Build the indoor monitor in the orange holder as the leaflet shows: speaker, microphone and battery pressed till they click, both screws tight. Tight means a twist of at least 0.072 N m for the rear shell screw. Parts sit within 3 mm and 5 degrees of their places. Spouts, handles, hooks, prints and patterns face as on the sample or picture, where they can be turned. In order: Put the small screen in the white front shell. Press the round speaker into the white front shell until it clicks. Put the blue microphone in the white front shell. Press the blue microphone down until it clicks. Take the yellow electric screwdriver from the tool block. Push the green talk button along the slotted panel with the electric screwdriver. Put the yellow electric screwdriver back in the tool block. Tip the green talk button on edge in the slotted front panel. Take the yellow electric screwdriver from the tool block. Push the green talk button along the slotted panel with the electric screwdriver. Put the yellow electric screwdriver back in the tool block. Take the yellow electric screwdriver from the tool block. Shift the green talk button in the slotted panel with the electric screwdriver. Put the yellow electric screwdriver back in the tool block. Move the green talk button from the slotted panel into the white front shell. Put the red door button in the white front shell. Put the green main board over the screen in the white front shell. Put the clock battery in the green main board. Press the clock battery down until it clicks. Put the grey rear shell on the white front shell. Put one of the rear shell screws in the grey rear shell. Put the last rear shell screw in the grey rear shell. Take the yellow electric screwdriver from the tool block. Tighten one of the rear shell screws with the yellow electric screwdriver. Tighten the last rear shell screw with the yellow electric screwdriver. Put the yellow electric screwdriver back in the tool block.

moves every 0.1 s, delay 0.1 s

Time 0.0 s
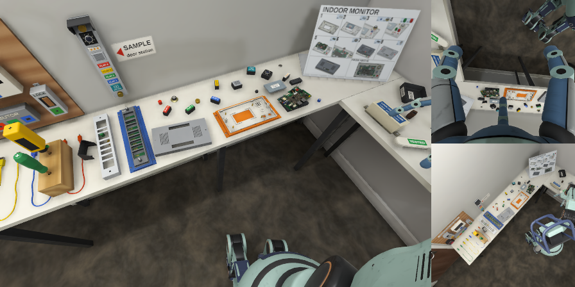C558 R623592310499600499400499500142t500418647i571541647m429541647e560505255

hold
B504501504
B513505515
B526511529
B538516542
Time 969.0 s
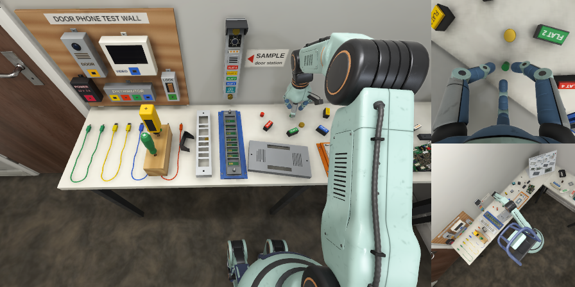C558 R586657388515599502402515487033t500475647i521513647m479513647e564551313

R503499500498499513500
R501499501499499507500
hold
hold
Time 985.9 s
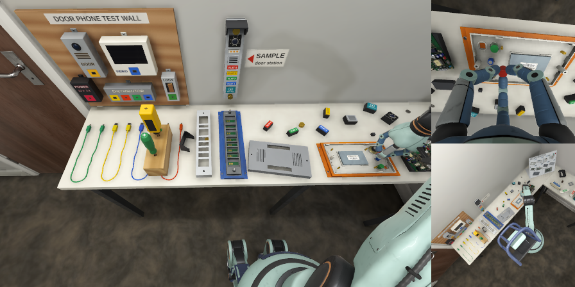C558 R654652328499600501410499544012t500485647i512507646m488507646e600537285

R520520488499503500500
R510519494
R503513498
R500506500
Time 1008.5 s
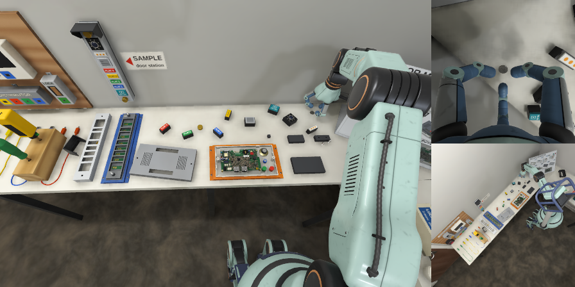C558 R612663392503600504409504459029t500477632i520511633m480511633e580566315

hold
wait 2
R500504500
R500508501
R500511502
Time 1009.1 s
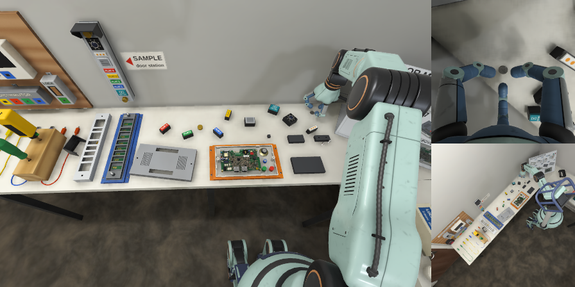C558 R612665392503600504409504459029t500477632i520511633m480511633e580567316

R499512502
R499511501
R500507501
R500503500
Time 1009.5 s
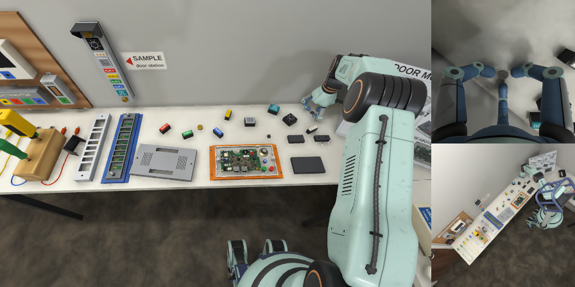C558 R611669393503600504409504459029t500477632i520511633m480511633e580569316

R500501500
hold
Rt500504500i496497500m505497500
hold
Rt500504500i496497500m505497500
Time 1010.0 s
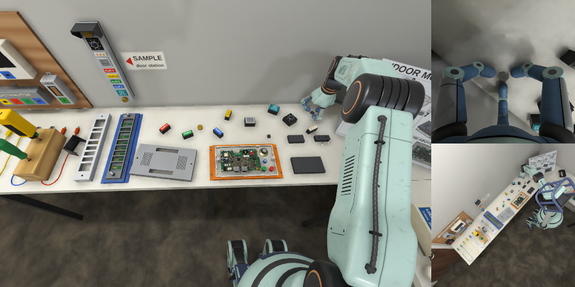C558 R611670393503600505409504459025t500479632i518510633m482510633e580570317

Rt500504500i495498500m505497499
Ri495498500m505497499
Rt500504500i495498500m505498500
Rt500504500i495497500m504498500
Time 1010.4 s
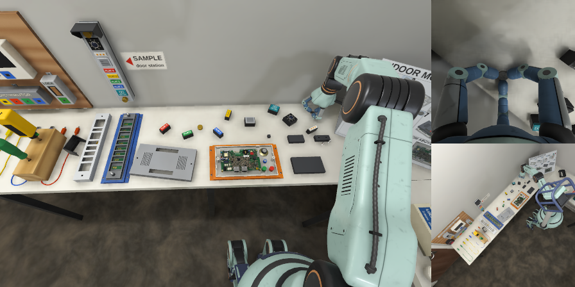C558 R611670393503600505409504459014t500484633i513508633m487507633e580570317

Rt500501499i498498498m502499498
Rt500503497i495497495m505497495
hold
Rt500502498i496498497m504498497
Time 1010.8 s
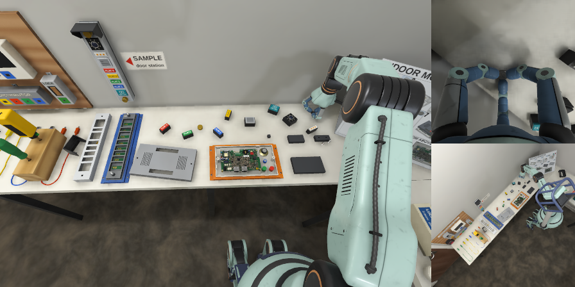C558 R611670393503600505409504459014t500484633i512507633m487507633e580570317

hold
hold
R500497500
R500493500
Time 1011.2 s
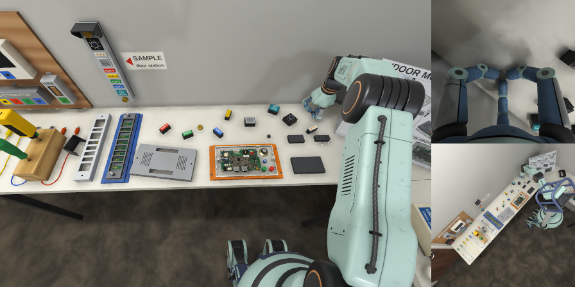C558 R611670393503600505409504459014t500483632i512507633m487507633e580570317

R500487500
R500480499t500503498m505498496
R497471497
R491466494
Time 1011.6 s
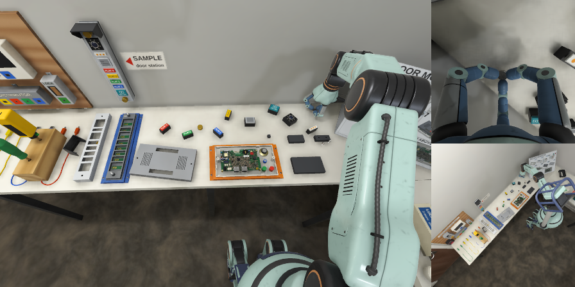C558 R611663392503600505409504459014t500483632i512507633m487507633e579564315

R477474485
R463486476
R457495472
R456499471
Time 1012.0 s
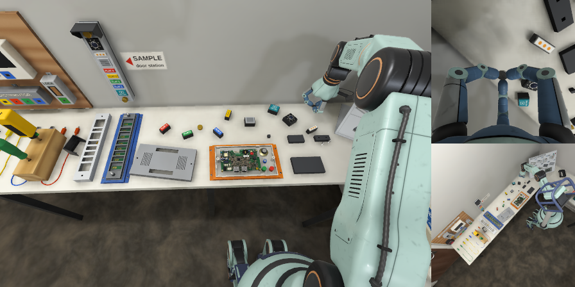C558 R602654387503600505409505459014t500483632i512507633m487507632e574551311

R457500472
R456500471
R456500471
R457500471
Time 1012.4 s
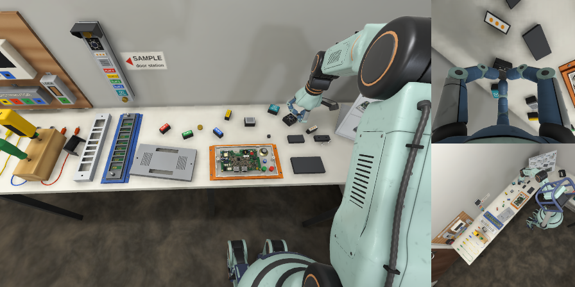C558 R580653372503600505409505459014t500483632i512507633m487507632e562535302

R456500471499500501500
R456500471
R457501471
R456500471
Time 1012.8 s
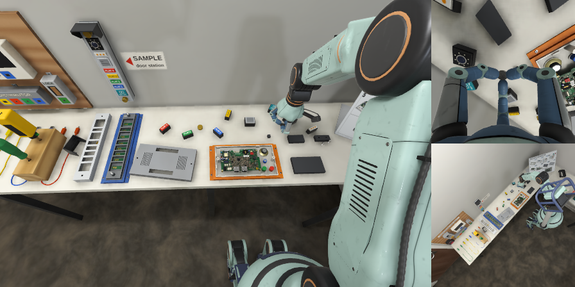C558 R563653361503600505409505460014t500483632i512507633m487507632e555529297

R456500471
R456500471
R457501471
R458503473
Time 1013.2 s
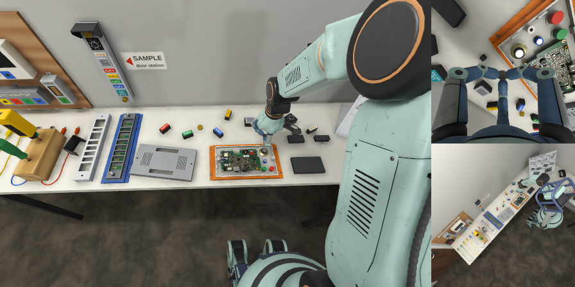C558 R542653347503600505409505459014t500483632i512507633m487507632e545522289

R467511479
R477518485
R488518492
R496513498
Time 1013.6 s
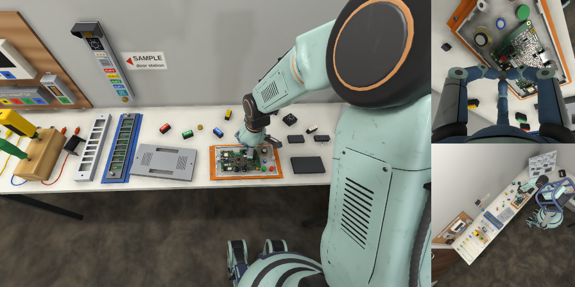C558 R529659339503600504409505459014t500483632i512507633m487507632e540524290

R500507500
hold
hold
hold
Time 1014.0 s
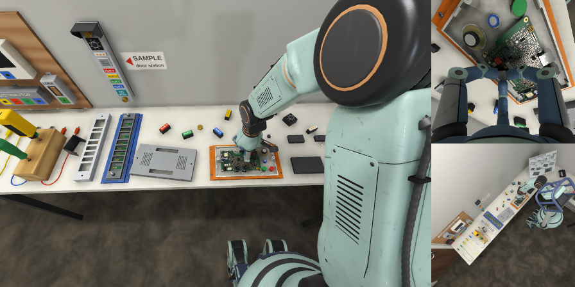C558 R529661339503600504409504459014t500483632i512507633m487507632e540525292

hold
R500501499500496500500
R500502499500492500500
R499503500500489500500
R499504500500489500500
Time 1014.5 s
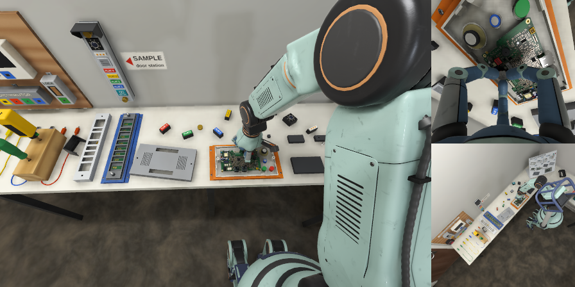C558 R529662339502600505412504452014t500483632i512507633m487507632e540525292

R500504500500493500500m505497497
R500504500
R500502500
hold
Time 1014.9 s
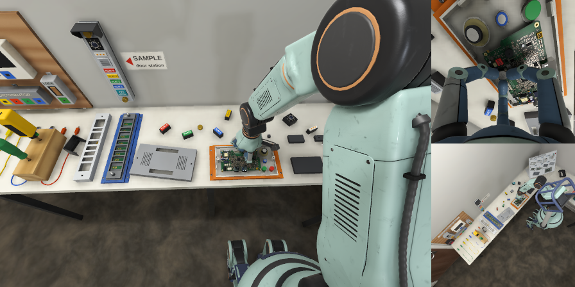C558 R529663339502600505417504445014t500483632i512507632m487507632e539526293

hold
Rt500501499i498499499m502498498
Rt500499500i500499500m501500500
Rt500498500i502501500m498501500
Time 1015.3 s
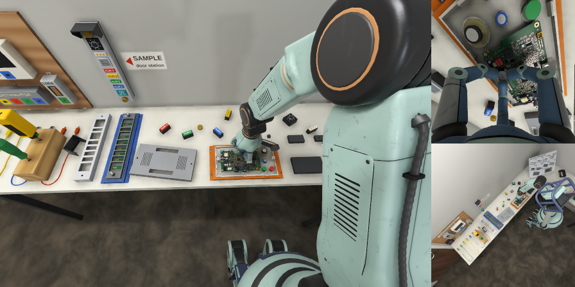C558 R529663339502600505417504445014t500483632i512507632m487507632e539526293

Rt500496500i504502500m496502500
Rm496502500
hold
hold
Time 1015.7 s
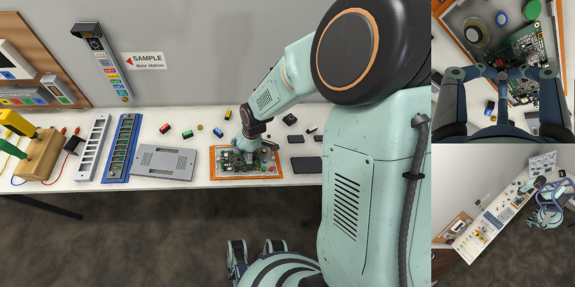C558 R529663339502600505417504445022t500479632i516509632m483509633e539526293

Ri501501500
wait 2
R500498500
R500496500
R501495500i501500500m499501500
R501496500
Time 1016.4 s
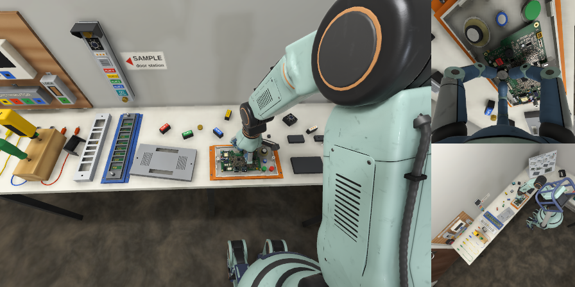C558 R529662339502600505417504445023t500479632i517510632m483509633e540525292

R500498500
R500499500
Rt500505500i496498500m505498500
hold
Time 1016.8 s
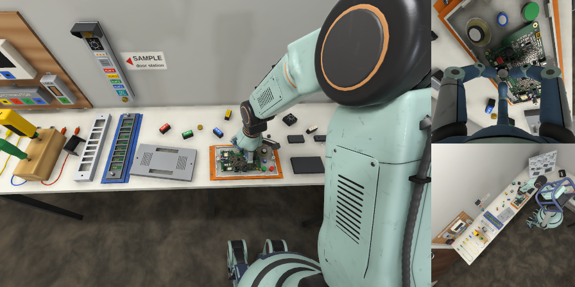C558 R529661339502600505417504445024t500479632i517510632m482510633e540524292

Rt500505500i496498500m505498500
Rt500504500i496498500m505497500
Rt500504500i496498500m504497500
Rt500504500i496498500m505497499
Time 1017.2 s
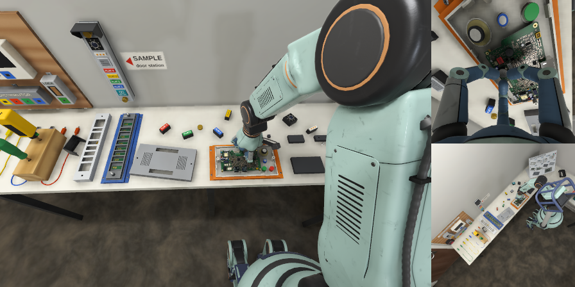C558 R529661339502600505417504445012t500486632i512507632m489507633e540525292

Rt500504500i496497500m505497499
Rt500504500i496497500m505498500
Rt500504500i496497500m504498500
Rt500504500i496498500m503498500
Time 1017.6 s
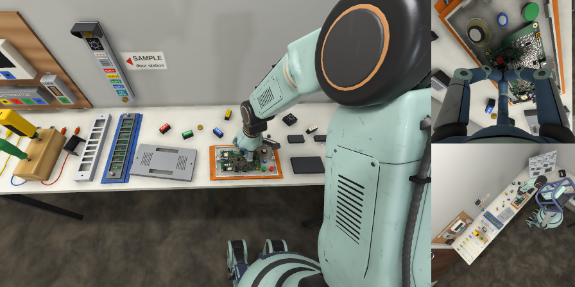C558 R529661339502600505417504445001t500491632i508504633m494504633e540525292

Rt500505500i496498500
R500503500t500502499i497499498m503498498
R500505500t500502498i496498497m504497497
R500507500t500503498m505497497
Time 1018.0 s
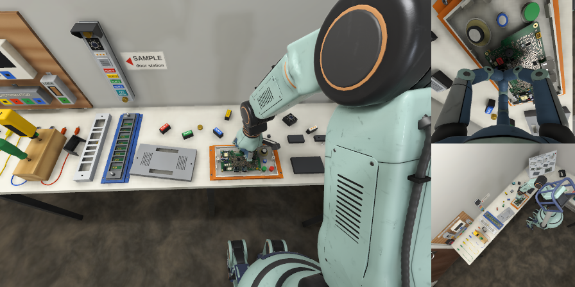C558 R529662339502600505417504445000t500492634i507504634m494504634e540525292

R500508500t500503498
R500510500
R500513500
R500515500
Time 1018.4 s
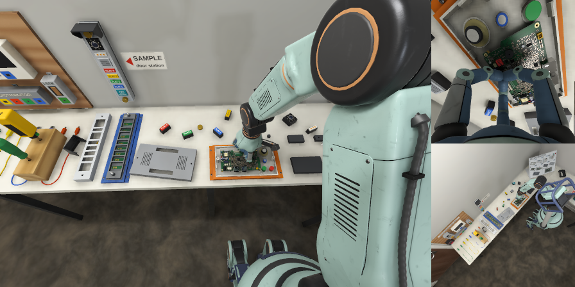C558 R529664339502600505417504445000t500492632i507504632m494504632e539526294

R500517500
hold
hold
hold
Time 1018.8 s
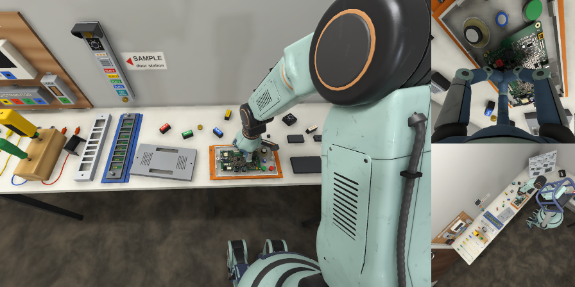C558 R529664339502600505417504445000t500492631i507503630m495503631e539526294

hold
hold
hold
R500512500
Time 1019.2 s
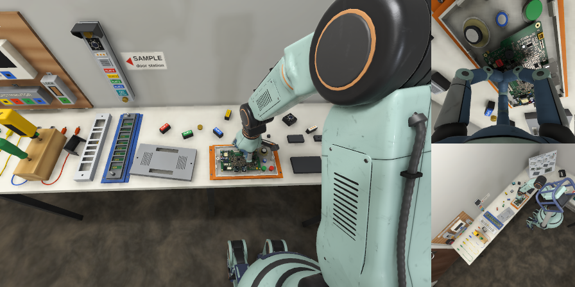C558 R529664339502600505417504445000t500492631i507503630m495503631e539526294

R500506500
R500496500
R500484500
R500474500499500500500
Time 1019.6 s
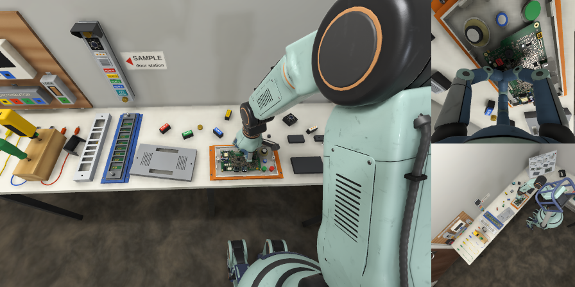C559 R529660338502600505417504445000t500492634i507504633m494503633e540524291

R501472499498500501500
R501480500497500501500i496498498
R500491501498500501500
hold
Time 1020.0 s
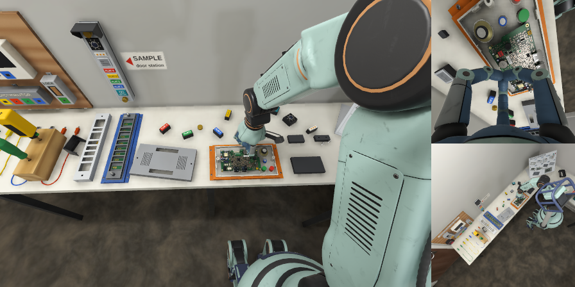C558 R529652339501600502417502445000t500492634i507503633m494503634e541520286

hold
R500498500499500500500
R500497500498500501500
hold
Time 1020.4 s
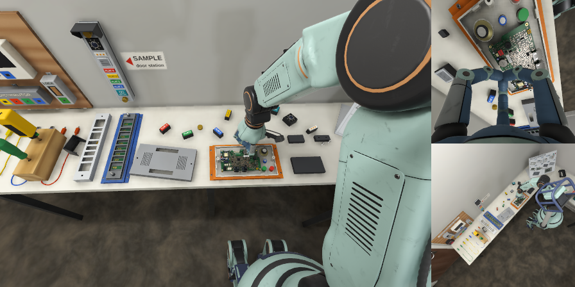C558 R529651339500600500417500445000t500492634i507503633m494503634e542520286

R501500500t500503498m504498498
Ri497498498
R500500500m503498498
Rt500502498
Rt500489506i509505507m492504506
Rt500457514i533520516m462522516
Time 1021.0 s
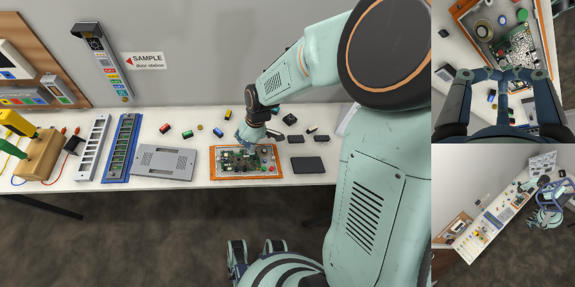C558 R529651339500600500417500445000t500492634i507503633m494503634e542520286

Rt500425507i566539509m428542507
Rt500417488i572542493m424544490
Rt500447484i556532481m452528485
Rt500476486i530517482m474516482
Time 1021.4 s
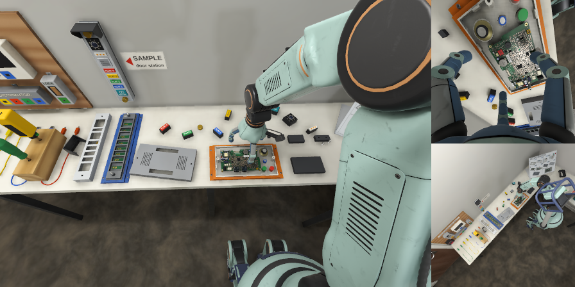C558 R529651339500600500417500445141t500419644i565537648m431539647e542520286

Rt500490492i513508489m488507490
Rm493504493
hold
hold
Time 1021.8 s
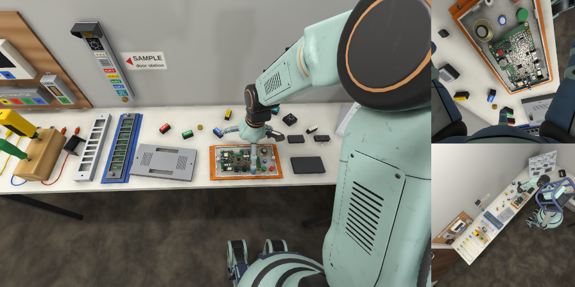C558 R529651339500600500417500445142t500392628i595555629m405555629e542520286

R497498500500503500500
R493497499500508500500t500506505i494497504m506497504
R487497498500516500500t500512509i488493508m511493508
R480498497500523500500t500511509i490494507m511494508
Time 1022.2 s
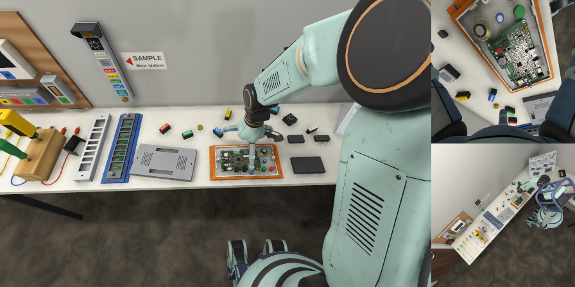C558 R527650338500600500412500453142t500394630i592553632m409553632e541520286

R475499496500528500500t500513510i490494507m510494508
R473500496500531500500t500510507i495497504m505497504
R473500496500532501500t500505503i496497504m505497504
R473500496500531501500t500503502i496498503m504498503
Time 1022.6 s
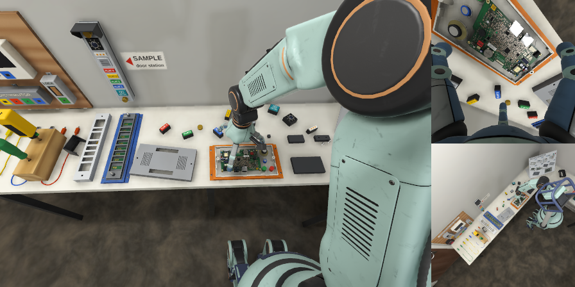C558 R516650337501600500400501494142t500409641i581547639m419546640e536520285

R474500496500531501500t500498499i498499501m501500500
R474500496500531501500t500501500i497498501m503498501
R473500495500532501500t500501501i498499502m501499501
R473500495499532501500t500502501m503498502
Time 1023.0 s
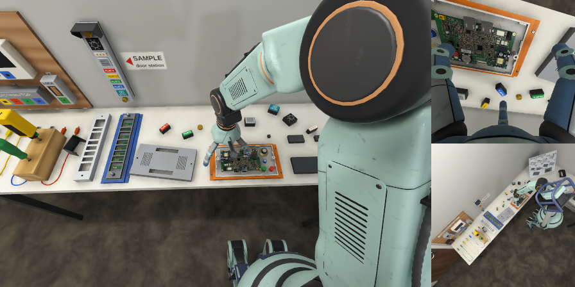C558 R505650335500600501408500540142t500410642i578545641m423544642e531521285

R473500496499532501500i499499501
R473500497500532501500m500501500
R474501496500532500500
R474500496500531500500i500501500
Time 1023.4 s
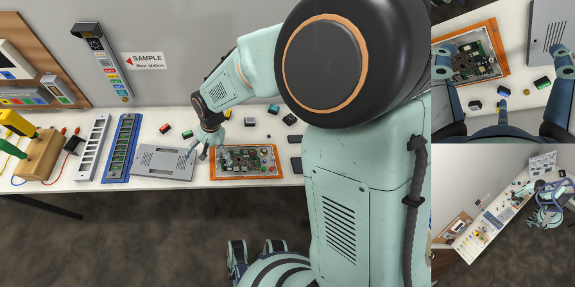C558 R493650334500600500437500578142t500411642i577544643m424544643e525523285

R473500495500531501500m499500500
R473500495500531501500
R473500496500532501500
R473500496500531501500
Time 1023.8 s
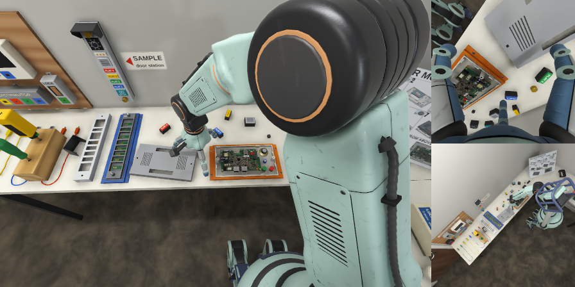C558 R481650332501600500479500598142t500411642i577545643m423545643e520525285

R474500496499531501500
R474500496500531501500
R474501496500531501500
R474503496500531500500
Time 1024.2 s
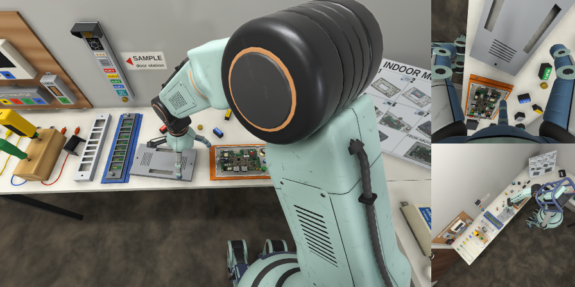C558 R470650330500600500526500596142t500411642i577545643m423544643e514528285

R478509497500527500500
R482516497500521501500
R490516498500512501500
R496512499
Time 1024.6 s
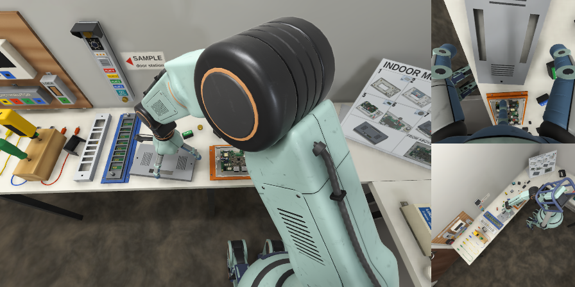C558 R461655329500600500559500581142t500411642i577545643m423544643e508533287

R499507500500501500500
hold
hold
hold
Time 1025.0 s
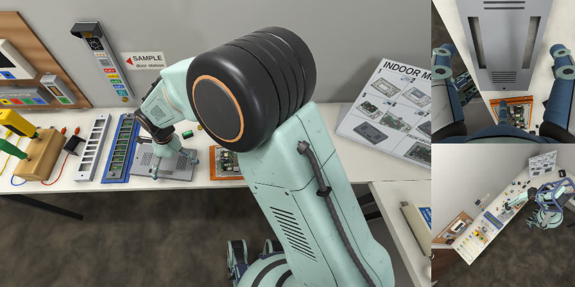C558 R460657329500600500561500579142t500411642i577545643m423544643e507534288

hold
R501504501
R501509501
R500514501500500501500
R500515501
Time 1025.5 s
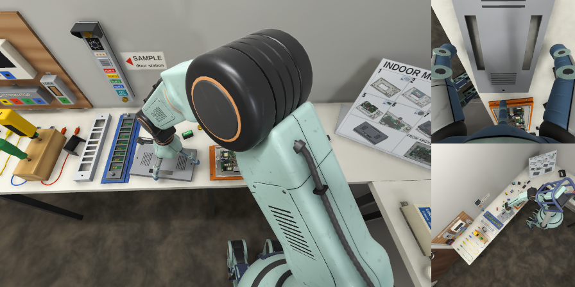C558 R461661329500600500561500580142t500411642i577545643m423544643e506536289

R500513501
R500510500
R500506500
hold
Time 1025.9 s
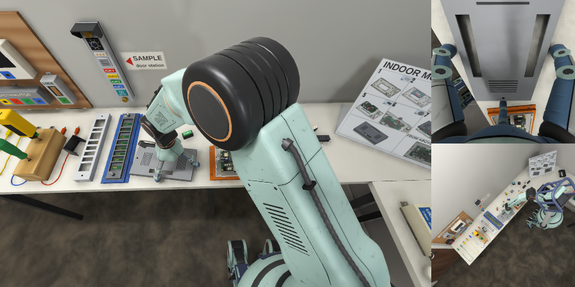C558 R461665329500600500561500580142t500411642i577545643m423544643e505539290

hold
Rt500505504i495496504m506496504
Rt500511504i490494504m510494504
Rt500504502i497498502m504498502
Rt500503501i494496503m507496503
